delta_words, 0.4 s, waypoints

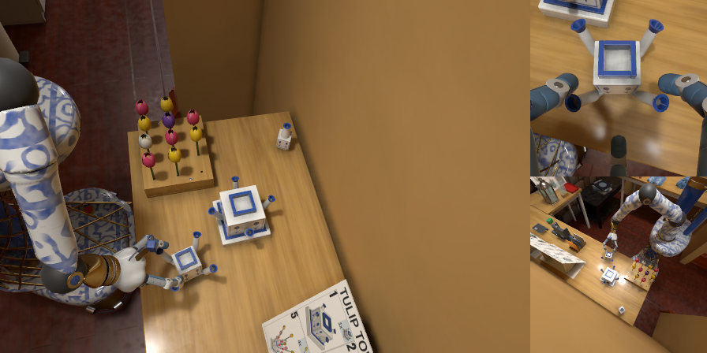R -157 928 291, 56 78 29, 7 31 -95, 86, tips 0 -51 147, 44 25 146, -44 26 147. Base. Camera 1794, 8 86 51, 100 -9 0

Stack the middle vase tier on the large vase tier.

R right 29 down 40 away 17 tipaway 1 open 1t500499499i500500501m500500500 B500500500
